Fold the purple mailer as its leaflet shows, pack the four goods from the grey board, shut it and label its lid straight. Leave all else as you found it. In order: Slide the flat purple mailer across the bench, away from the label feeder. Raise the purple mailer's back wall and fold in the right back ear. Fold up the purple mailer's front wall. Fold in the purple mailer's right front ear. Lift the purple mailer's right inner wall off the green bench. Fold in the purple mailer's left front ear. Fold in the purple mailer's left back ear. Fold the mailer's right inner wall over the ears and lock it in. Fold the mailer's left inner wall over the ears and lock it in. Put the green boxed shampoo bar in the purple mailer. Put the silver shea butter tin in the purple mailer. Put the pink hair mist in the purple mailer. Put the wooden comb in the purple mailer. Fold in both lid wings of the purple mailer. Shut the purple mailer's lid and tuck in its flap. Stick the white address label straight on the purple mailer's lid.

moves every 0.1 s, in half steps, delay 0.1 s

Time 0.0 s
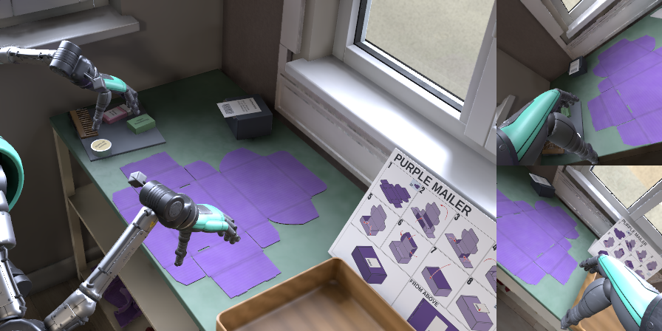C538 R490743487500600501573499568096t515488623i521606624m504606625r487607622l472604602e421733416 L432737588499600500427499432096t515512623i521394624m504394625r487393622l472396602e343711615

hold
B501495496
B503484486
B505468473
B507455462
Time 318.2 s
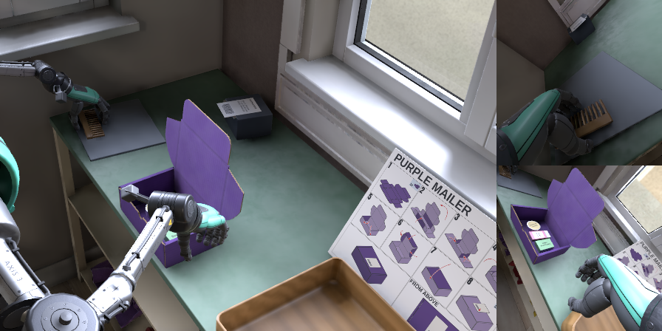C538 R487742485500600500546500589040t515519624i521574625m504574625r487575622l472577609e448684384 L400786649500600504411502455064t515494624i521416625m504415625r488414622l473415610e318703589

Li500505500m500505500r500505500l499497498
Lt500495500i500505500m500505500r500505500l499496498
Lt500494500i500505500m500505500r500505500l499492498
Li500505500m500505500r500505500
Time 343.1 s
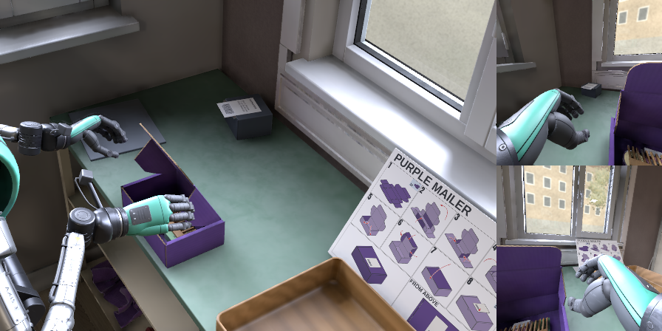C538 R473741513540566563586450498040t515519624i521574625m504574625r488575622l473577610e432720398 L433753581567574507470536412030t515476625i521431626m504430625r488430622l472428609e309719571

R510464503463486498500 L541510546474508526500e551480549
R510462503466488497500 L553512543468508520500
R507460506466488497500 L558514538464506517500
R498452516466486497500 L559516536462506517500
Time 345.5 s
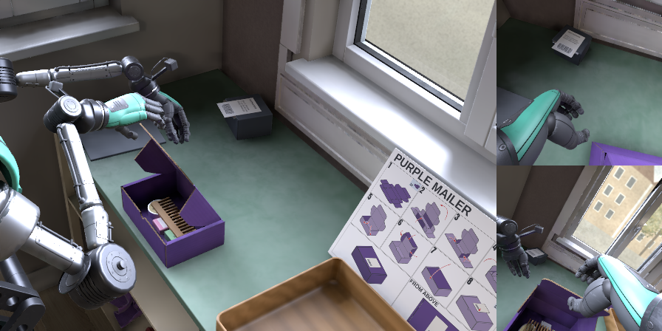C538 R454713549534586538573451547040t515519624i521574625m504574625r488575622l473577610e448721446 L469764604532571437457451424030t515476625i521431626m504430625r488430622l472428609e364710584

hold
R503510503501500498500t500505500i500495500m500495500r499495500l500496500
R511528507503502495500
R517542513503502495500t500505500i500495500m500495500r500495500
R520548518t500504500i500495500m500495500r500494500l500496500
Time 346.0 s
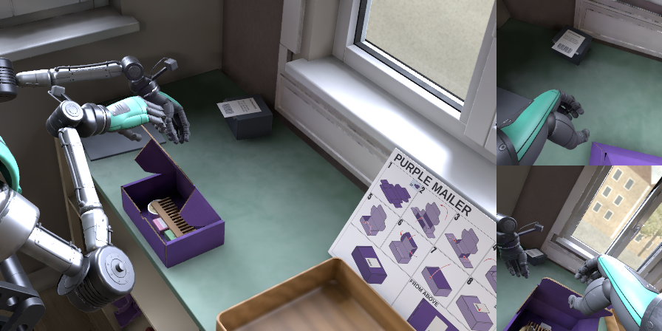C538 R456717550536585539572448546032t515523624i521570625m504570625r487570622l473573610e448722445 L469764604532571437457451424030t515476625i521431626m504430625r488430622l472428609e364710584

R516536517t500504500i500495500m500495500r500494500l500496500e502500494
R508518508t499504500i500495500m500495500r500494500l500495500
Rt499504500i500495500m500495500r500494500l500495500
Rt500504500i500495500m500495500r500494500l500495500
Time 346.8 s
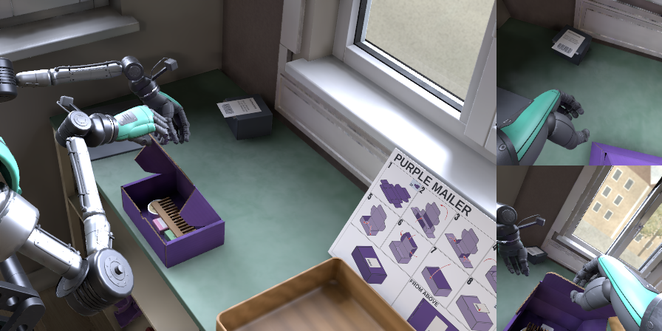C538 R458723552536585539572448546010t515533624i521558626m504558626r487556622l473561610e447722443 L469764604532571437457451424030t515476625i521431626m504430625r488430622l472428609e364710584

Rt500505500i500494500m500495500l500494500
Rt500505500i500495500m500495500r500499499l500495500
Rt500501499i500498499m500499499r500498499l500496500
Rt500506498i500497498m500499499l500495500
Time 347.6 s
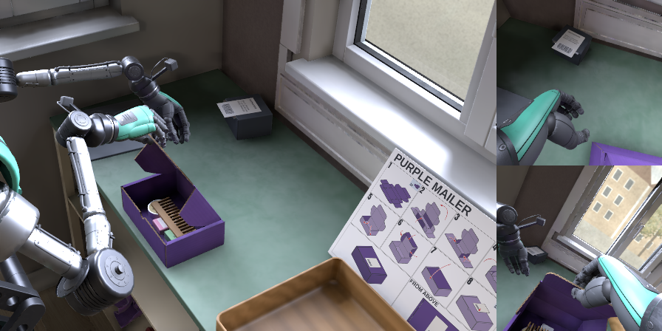C538 R458723552536585539572448546000t515538624i520551625m504552625r488552622l472551610e447722443 L469764604532571437457451424030t515476625i521431626m504430625r488430622l472428609e364710584

Rl501498499
R489506493502500499500m500497499l501498499
R473518485503500495500t502514495
R463532476507502489500i499493497l501499500
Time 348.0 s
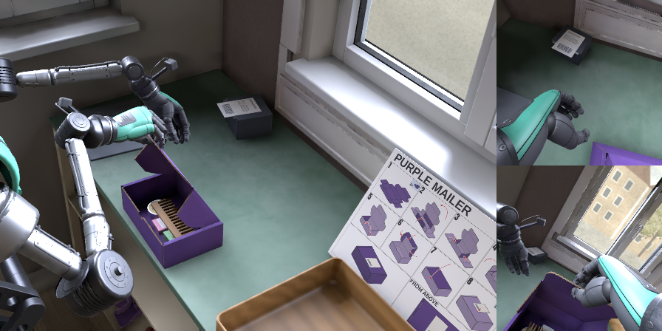C538 R457724551537584540571447546000t515538624i521551625m504552625r487552622l473550609e447723443 L470764604532571437457451424030t515476625i521431626m504430625r488430622l472428609e364710584

R459538475510502484500
R461542475513502481500
R463544476514500479500l500499499
R463548476511500480500e484510469
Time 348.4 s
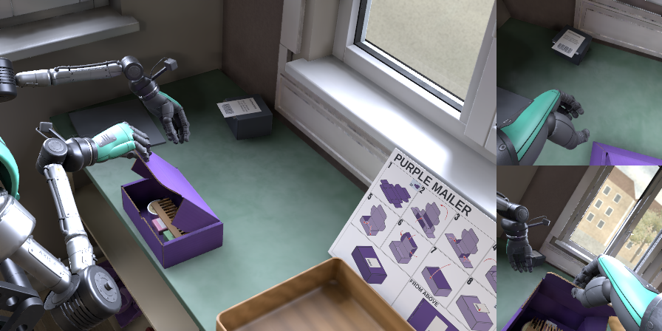C538 R449731547546576546564435541000t515538624i521551625m504552625r487552622l473550610e443726436 L469764604532571437457451424030t515476625i521431626m504430625r488430622l472428609e364710584

R467552477510500486500
R471556478507502488500
R472560480507502489500
R474560483506500491500 L511508480
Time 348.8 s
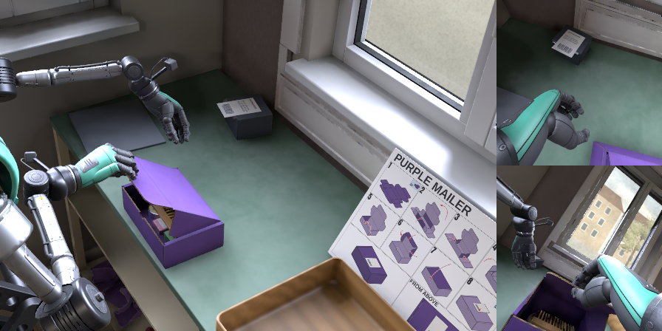C538 R442740542554567551557426536000t515538624i521551625m504552625r487552621l473550609e439728431 L469764604532571437457451424030t515476625i521431626m504430625r488430622l472428609e364710584

R477562484504500493500 L533524445
R481562487504500493500t501514495i500494498r500499500e486508498 L550536414
R485564488504500493500e487508503 L556540405
R488564491506500493500e486508507 L552536413
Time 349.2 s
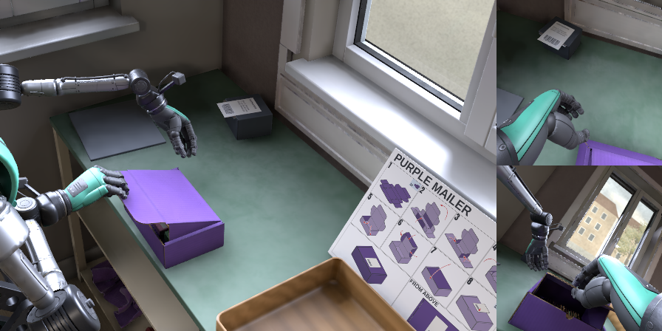C538 R437752539558561554552422534000t515537624i521551625m504552625r487552622l473550609e435730428 L476769591532571437457451424030t515476625i521431626m504430625r488430622l472428609e367712580

R489566493506502493500 L545530425
R495540497503502495500 L531524440
R502494501501500498500 L513522452
R509456505 L502514468
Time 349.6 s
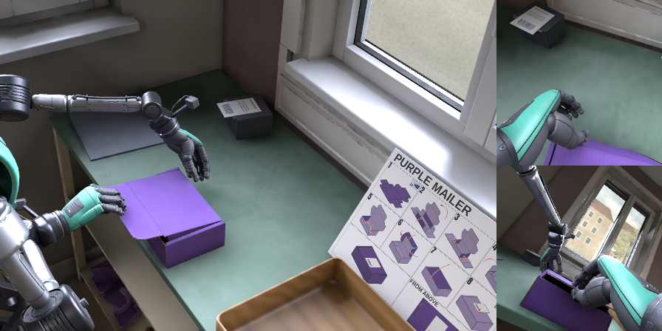C538 R436760538561556555548418531000t515536624i521551625m504552625r487552622l473550609e432732430 L484775575531571437457451424030t515476625i521431626m504430625r488430622l472428609e375716572

R512442507 L500506485
R516444510500500500500
R518444511502500499500
R514456510e517490505
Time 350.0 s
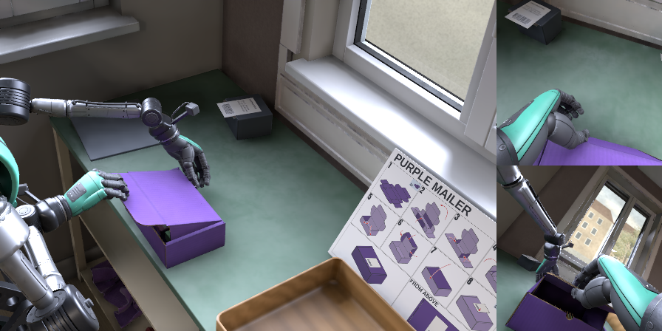C538 R439750540561556555548418531000t515537624i521551625m504552625r487552622l473550609e434731429 L484776574532571437457451424030t515476625i521431626m504430625r488430622l472428609e374716571

Re513494506
R502494501
hold
hold
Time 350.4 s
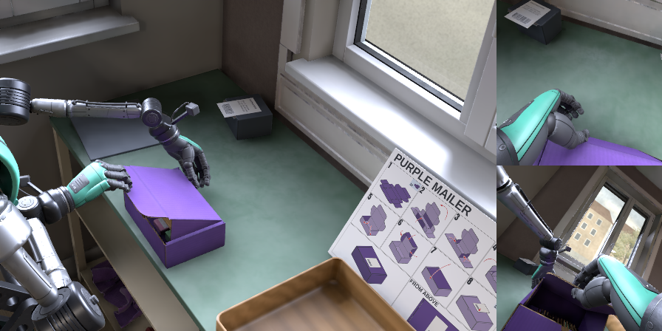C538 R440746540561556556548418530000t515537624i521551625m504552625r487552622l473550609e436730430 L484776574532571437457451424030t515476625i521431626m504430625r488430622l472428609e374716571

R505490503507500489500 L499498496500502500500
R512482509512502478500 L500500494500504500500
R516478510515502475500 L502500494500504500500
R516478510515502475500
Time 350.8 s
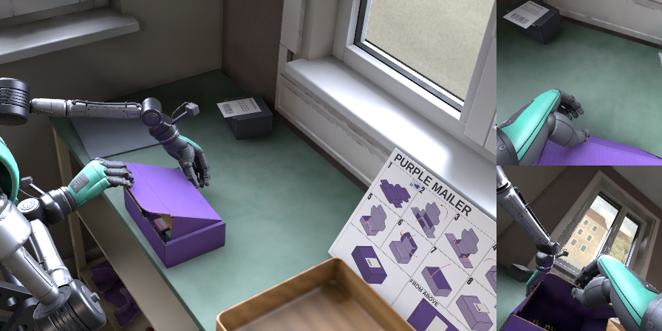C538 R441743542567547558540412525000t515538624i521551625m504552625r487552622l473551609e437730431 L484776573531571436456451425029t516475624i521431626m504430625r488430622l472428609e374716571

R518478511517502476500
R518482511517502476500
R512496507517502474500
R508510502518502472500
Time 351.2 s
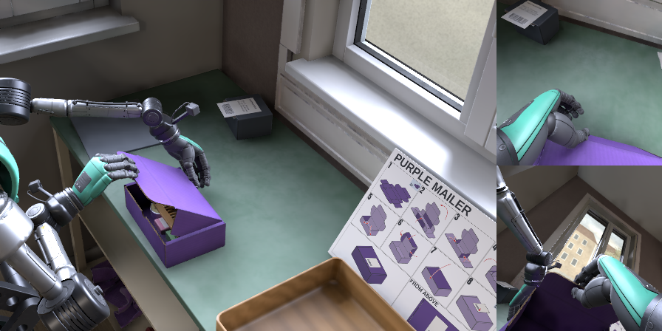C538 R444738544574525562521403514000t515538624i521551625m504552625r487552622l472553610e438729435 L484776573530571436455451425028t517473624i521431626m504430625r488430622l472428609e375716571

R504518501520502472500i499494498m500497498l502495498 Lt498504500
R506522502520502472500 Lt497505500
R508536502517502476500 Lt496506500
R512548503513500481500 Lt495507501
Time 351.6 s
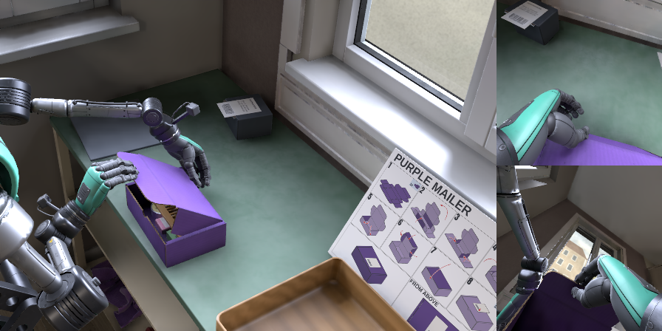C538 R444741544577504563503400502000t515539624i521552626m504552625r487552622l473555610e436730439 L485776573530571436455451425025t518471624i521431626m504430625r488430622l472428609e375716571

R515548506507500489500t501511496 Lt494510501
R520542510503502495500 Lt492513502
R522538512503502497500 Lt491515502
R520536511504500499500 Lt490517502
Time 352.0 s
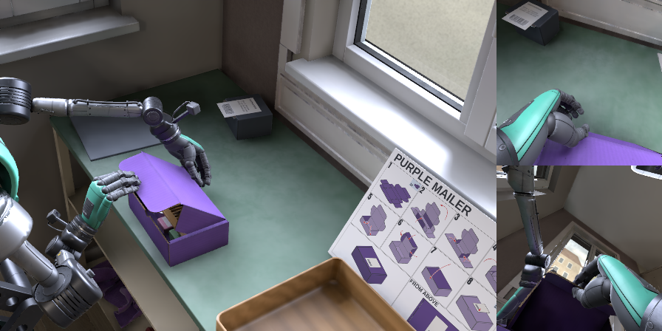C538 R446749544577495563495400498000t515539624i521552626m504553625r487553622l473551609e433732445 L485775573531571436455451425023t519468623i521431626m504430625r488430622l472428609e375716571

R520538511502500501500t501512496r501497499l501500500 Lt489517501
R524538513t502514496l499502501 Lt489517501
R520528510 Lt489518501
Rt502519494i499493497m500495499 Lt488518501
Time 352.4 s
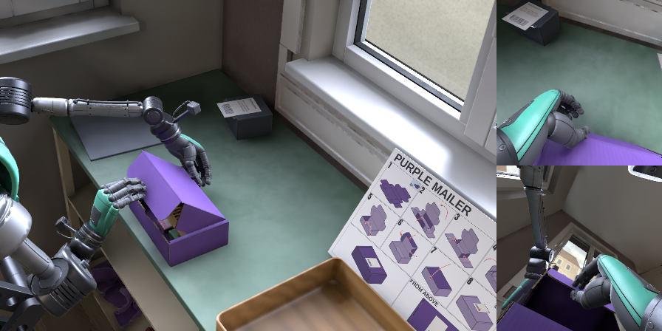C538 R449755546577491563492400495006t514532626i521551625m504555625r487554622l474550609e429733451 L485775573531571436456451425025t518471624i521431626m504430625r488430622l472428609e375716571

Lt488519500
Rt502516496i500496499m500496500r501497499 Lt488519500
R509506505496498507500t502513496i500498499m500497500 Lt488519500
R501502502491502516500t502506498i501505501m500504502r500505500l498508502
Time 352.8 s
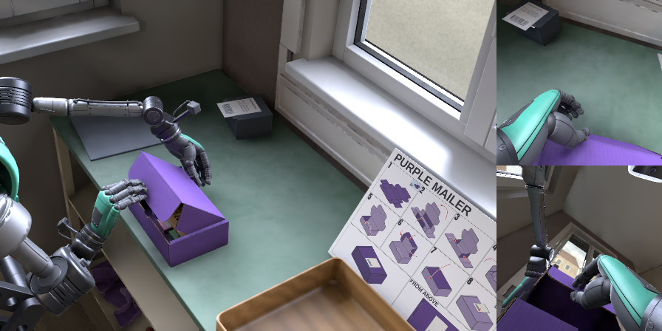C538 R449755546578491562492400495007t514530626i521551625m504555624r487554622l473551609e428733452 L485775574531571436456451425028t516474624i521431626m504430625r488430622l472428609e375716571

R494498500484508529500t501492499i501520502m500512502r499518501l497518502 L494506492500502500500t488519499
R486492498479510534500t501482499i501527501m500522501r499523501l499527501e509502459
R483490495479510534500t500480499i500522499m501518499r500522499l501522499e506502462 L495504495
R483488493479510532500t500487499i499515498m501516499l501513499 Lt496508500
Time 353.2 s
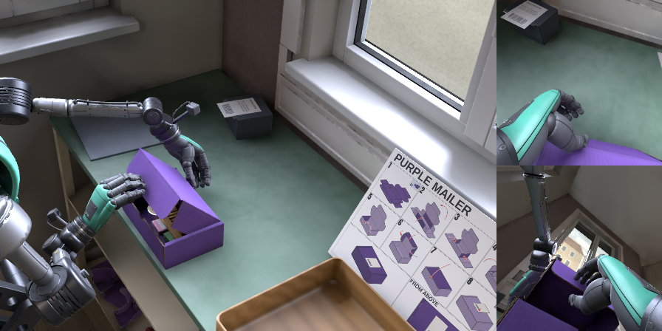C538 R446755545581515556512401508045t515516625i522576627m504576625r487576623l471577611e429733445 L485776573530570436455451425040t508485624i521431626m504430625r488430622l472428609e375716571

R485488494479510532500i499507499m501513499r501507498l502508498 Lt499504500
R488484493479508532500i500504499l501505499 Lt501501501
R489482493481504532500i500502500m500502500 Lt502499501
R491480494481502532500m499496501 Lt503497501
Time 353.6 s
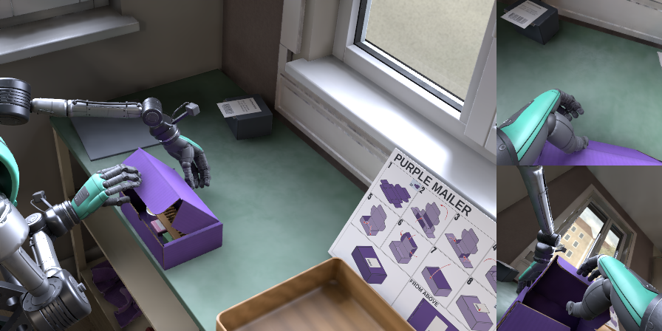C538 R443753544579537548532407519060t515511624i521584625m505588624r488583621l472584609e428734440 L484776573530571436455451425040t508486624i521431626m504430625r488430622l472428609e375716571

R491480494481500532500 Lt504495500
R493478494481500532500i500499500m500497500 Lt504493500
R493478494481500532500i500498500m500497500 Lt504493499
R497478495481500532500e503498497
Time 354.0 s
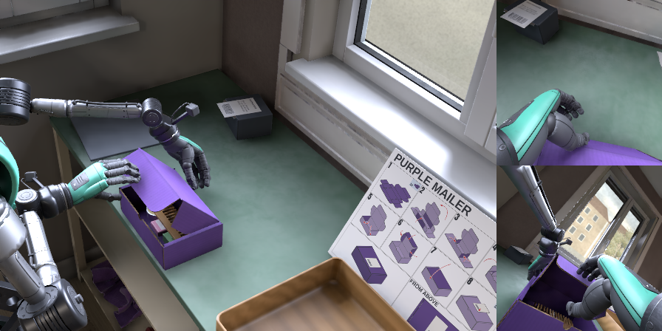C538 R441749542568561541552420531058t515511624i521584625m504584625r488583621l472585609e428734435 L484776573530571436455451425034t513480625i521431626m504430625r488430622l472428609e375716571

R501478498481500532500m500497500 Lt502497500
R507478504481500532500
R511478507481500532500
R514478510481498532500
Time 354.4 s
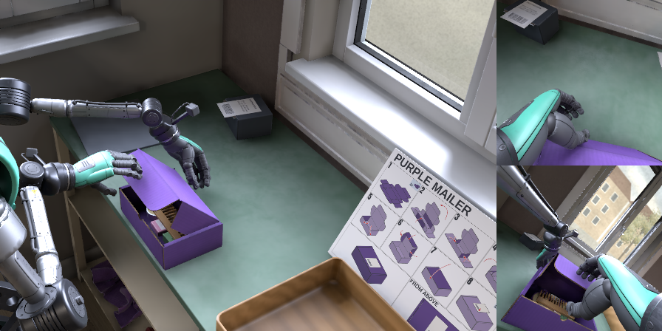C538 R441746542552580531568439541056t515511624i521583625m504581625r488583621l472585609e428734435 L484776573530571436455451425030t515476625i521431626m504430625r488430622l472428609e375716571

R514478510481498532500 L500500500
R516478510481500532500m500501500
R516480510481500532500
R520484511483500533500e509492544
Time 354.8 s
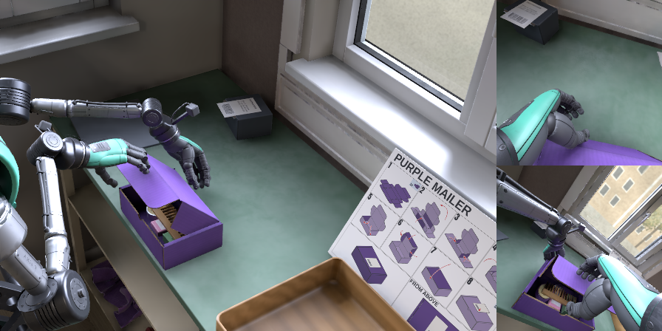C538 R444741544529594518580466549056t515511624i521583625m504582625r488583621l472585609e428734444 L484776573530571436455451425030t515476625i521431626m504430625r488430622l472428609e375716571

R525490515485498533500
R533496517488498536500
R536504520490498537500
R538506521492500537500t500501500m500502501e522482535
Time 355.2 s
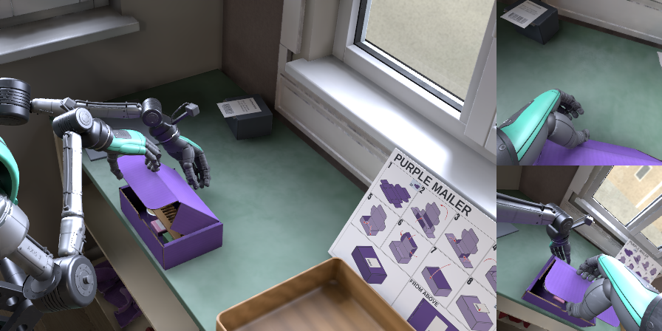C538 R449740546508599510585488551056t515510624i521583625m504581625r488583621l472585609e429732450 L484776573530571436455451425030t515476625i521431626m504430625r488430622l472428609e375716571

R536508520493500533500e535476530
R525504513496500522500m500505501e528482518
hold
R500498500
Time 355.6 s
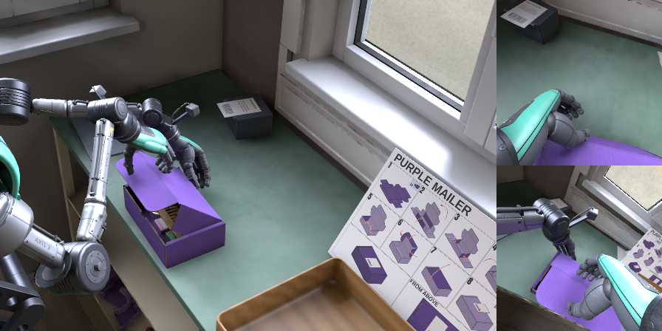C538 R454742550488599505585508552056t515511624i521583625m504583625r488583621l472585609e434729456 L485776573530571436455451425030t516475625i521431626m504430625r488430622l472428609e375716571

hold
Rm500499500
hold
hold
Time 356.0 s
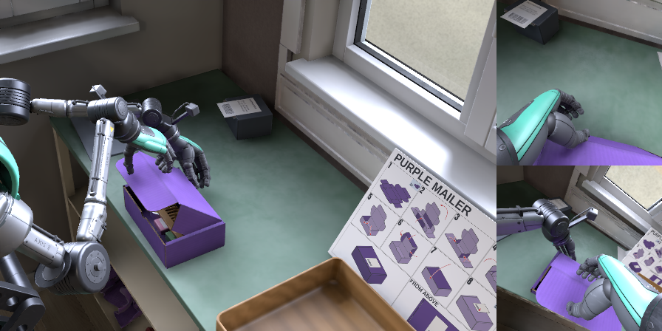C538 R454741550488599505585507552056t515511624i521583625m504582625r488583621l472585609e434729456 L484776573530571436455451425030t516475625i521431626m504430625r488430622l472428609e375716571

R500502500
hold
hold
hold
R502516501503500495500e510498484
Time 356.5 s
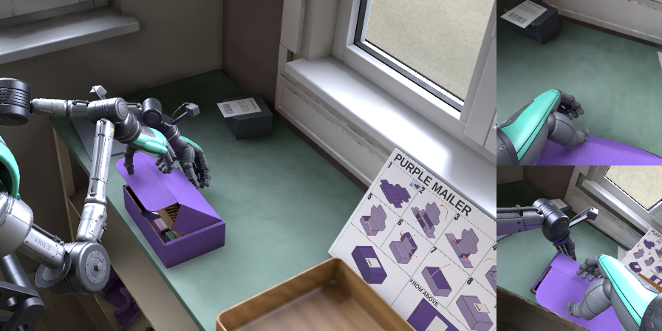C538 R454742550489599505585507552056t515511624i521583625m504582625r488583621l472585609e434729456 L484776573530571436455451425030t516476625i521431626m504430625r488430622l472428609e375716571

R504532501507500488500e517498469 Lt499500499
R508538500512502478500e510502461
R510536503515502475500
R513536506515500475500
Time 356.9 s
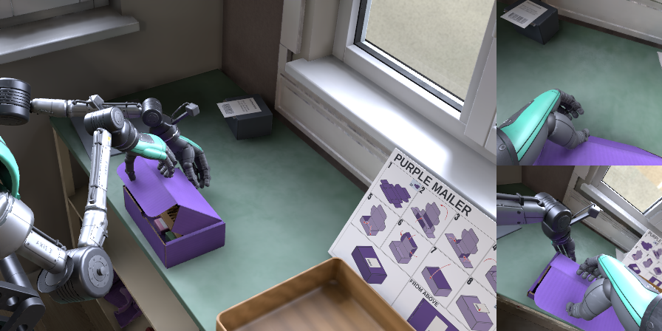C538 R455747550497599510586498551058t515509624i521583625m504582625r488583621l472585609e436729451 L484776573530571436455451425029t515475624i521431626m504430625r488430622l472428609e375716571

R516538509511500480500t500504500 Lt499501501
R522538512 Lt499502501
R525536513501500498500t500506500
R520522511t500505500i500499500r500498500l500498500
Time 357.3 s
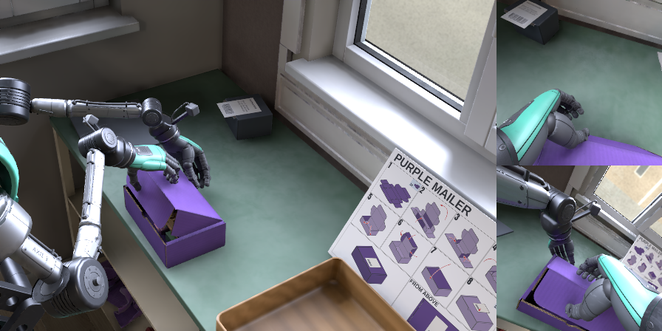C538 R458754552509598517584483551060t515507624i521583625m504582625r488583621l472585609e435730447 L484776573530571436455451425028t516474624i521431626m504430625r488430622l472428609e375716571

R509510505t500510500i500496500m500498500r500494500l500494500 Lt499503500
R504502501t500511500 Lt498503500
Rt500512500i500496500
Rm500497500r500499500 Lt498504500
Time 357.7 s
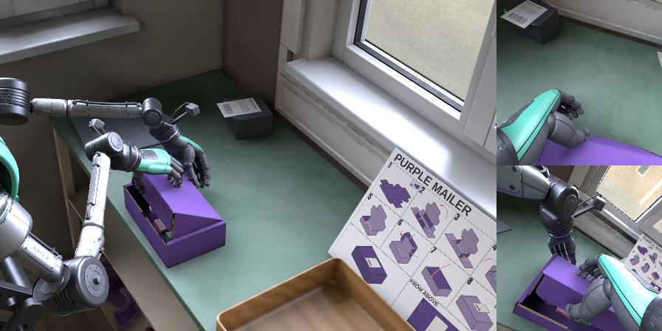C538 R460757553509598517584484551058t515508624i521580625m504582625r488579621l472580609e435730447 L484776573530571436455451425029t516474624i521431626m504430625r488430622l472428609e375716571

hold
Rt500507500i500499500m500498500
Rt500505500i500501500m500499500 Lt497504501
Rt500503500
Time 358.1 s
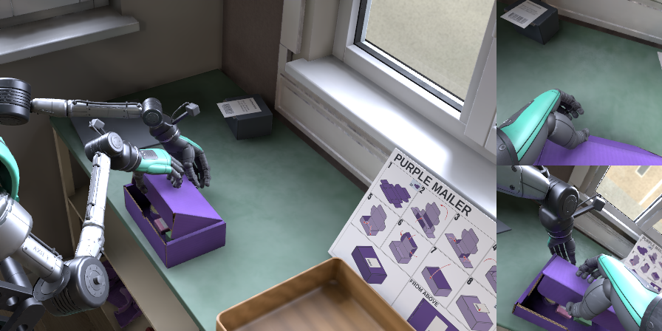C538 R460757553509598517584483551055t515510624i521578625m504581625r488578621l472579609e435730447 L484776573530571436455451425029t516475624i521431626m504430625r488430622l472428609e375716571

R499510498504502493500t500502500i500502500 Lt497504501
R493518494510502484500t500502500m499500500 Lt497504500
R491524494507500489500t500502500 Lt497504500
R493524494501500498500i500501500
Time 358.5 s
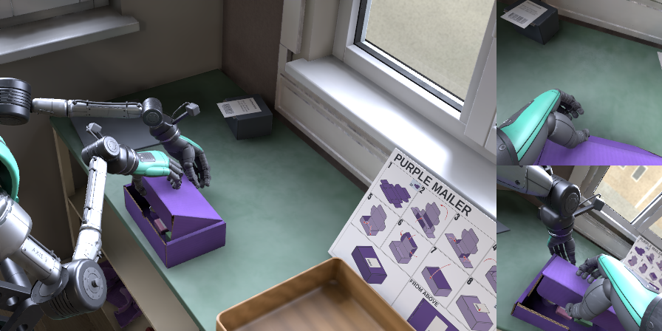C538 R460759553514597520584477550058t515508624i521580625m504581625r488578621l472579609e434731445 L484776573530570436455451425030t515475625i521431626m504430625r488430622l472428609e375716571

R499518498t500506500m500499500
Rt500511500i500498500m501498500 Lt497505500
R502508501499500504500
hold
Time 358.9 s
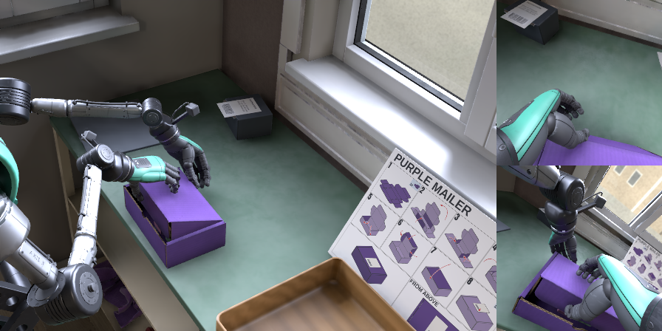C538 R459761552516596521583475550061t515505624i521581625m504583625r488579621l472579609e433732444 L484776573530571436455451425029t515475624i521431626m504430625r488430622l472428609e375716571

Lt497506500
Rr500500501
hold
R500506500498500508500t500509500i499500500m500499501r500501501l500501500
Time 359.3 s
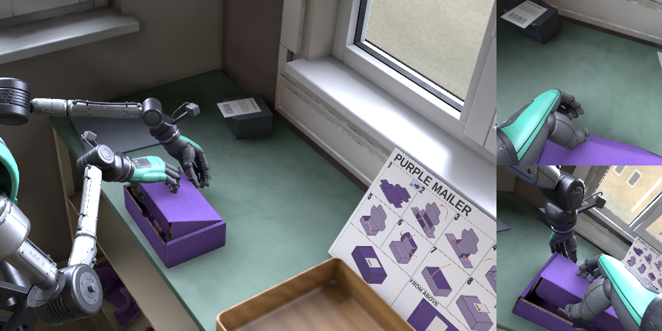C538 R459761552516596521583475550059t515507625i521580625m504583625r488579621l472579609e433732444 L484776573530571436455451425029t515475624i521431626m504430625r488430622l472428609e375716571

R498504499495500511500t500502501i500506501m500505501r500507501l500506500
R498504499492498514500t500493500i500514500m500511501r500513501l500514498
R496502499492498514500t500490500i500516500m500513501r500516500l501515497 Lt496506501
R497500497492500514500t500492499i500513499m500510500r500511499 Lt496506501
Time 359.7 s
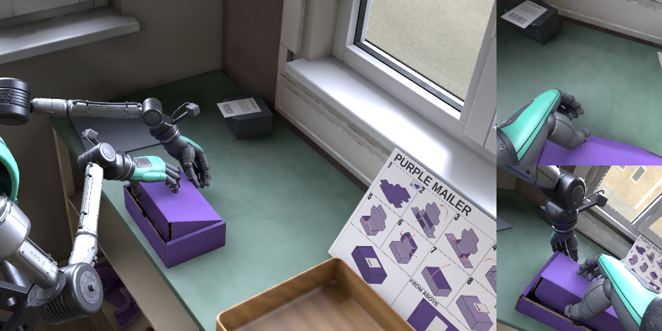C538 R458761552512597519584480551069t515503625i521586626m504589625r488587623l472586609e433731445 L485776573530571436455451425029t515475624i521431626m504430625r488430622l472428609e375716571

R495498497494500513500t500495499i500505499 Lt497505501
R493500496493500512500t500498500m500501500l499503499
R491506495493500511500t501500500l499502499e505496505 Lt500501500
R489512495493500511500t500501500m500498500 Lt501499500
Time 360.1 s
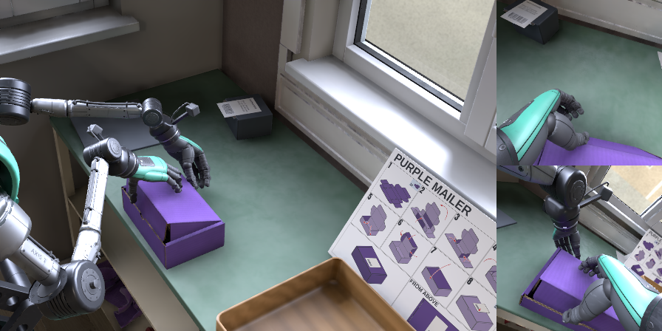C538 R457761551503599514585490552088t515495624i521598625m504599625r488597622l473597606e434731446 L484776573530571436455451425034t512480625i521431626m504430625r488430622l472428609e375716571

R488520493493500512500t500501500m500496500
R489520493493500512500m500494500 Lt502497500
R493520496493500512500m500492501 Lt502497500
R496514499493500511500m500493501 Lt502497499
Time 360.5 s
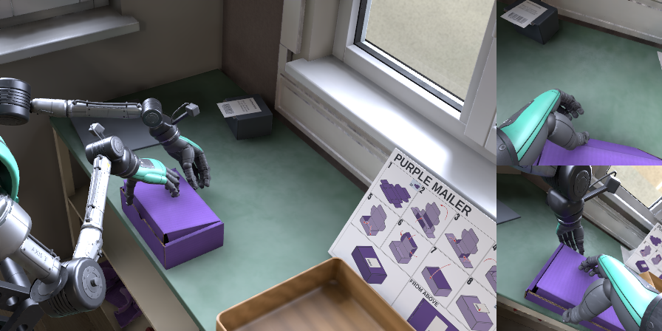C538 R455764550497599510585498552088t515496624i521598625m504601624r488598622l472598606e434731447 L484776573530571436455451425033t513479625i521431626m504430625r488430622l472428609e375716571

Rm500492501
Rm500492501
R497506497499500504500
hold
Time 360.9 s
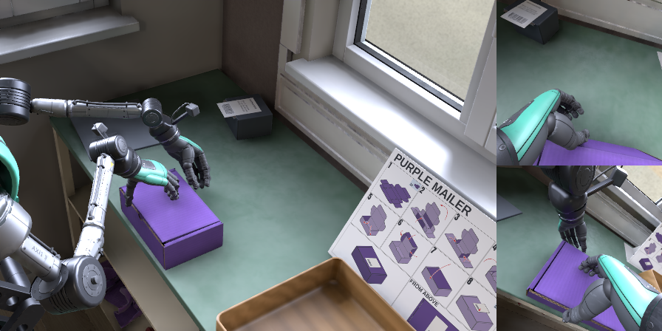C538 R455765550493599507585502552087t515496624i521598625m504599625r488598622l472598606e434731448 L484776573530571436455451425030t515476624i521431626m504430625r488430622l472428609e375716571

Rm500494501
hold
R499510498m500494501
R499514498
R499518498
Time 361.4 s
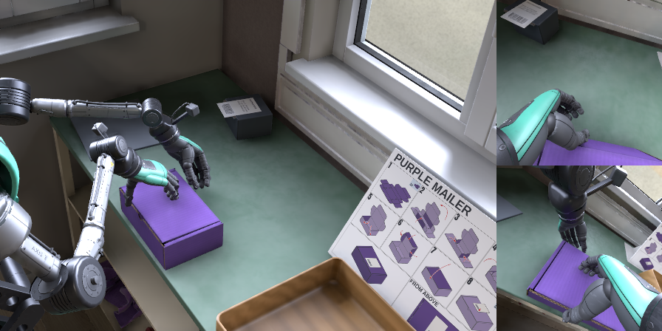C538 R455765550492599507585503552086t515496624i521598625m504597625r488598622l472598606e434731448 L484776573530571436455451425030t515476624i521431626m504430625r488430622l472428609e375716571

R499518498
R497520497
R500500500500500500500
Rm500498502
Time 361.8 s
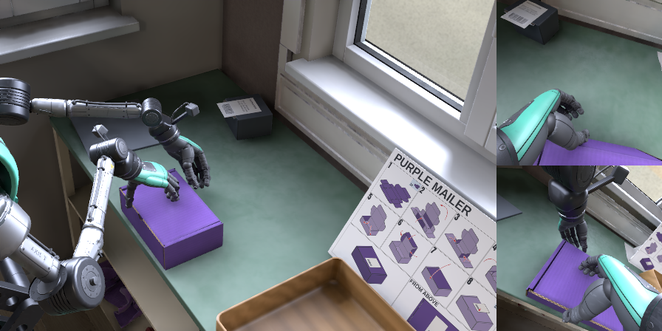C538 R455766550493599508585501552085t515496624i521598625m504595625r488598622l472598606e433731448 L484776573530571436455451425030t515476624i521431626m504430625r488430622l472428609e375716571

hold
Rm500503500
Rm500505499
Rm500506499
